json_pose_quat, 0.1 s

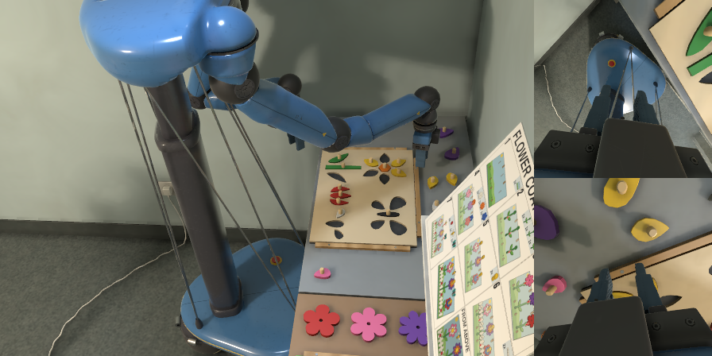R 597 6 54, 0 0 -100, -46 -89 0, 34. L 221 160 73, 1 0 -100, 46 -89 0, 35. Base. Camera 146 -1281 1185, -2 76 -65, 99 -8 -13
{"right": {"position": [0.597, 0.006, 0.054], "rotation": [0.001, 0.972, -0.234, -0.001], "gripper": 0.034}, "left": {"position": [0.221, 0.160, 0.073], "rotation": [0.000, -0.972, -0.235, -0.003], "gripper": 0.035}, "base": [0.000, 0.000, 0.000]}

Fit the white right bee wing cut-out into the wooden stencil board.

{"left": {"rotation": [-0.001, -0.972, -0.234, -0.003]}, "base": [0.005, 0.003, -0.063]}
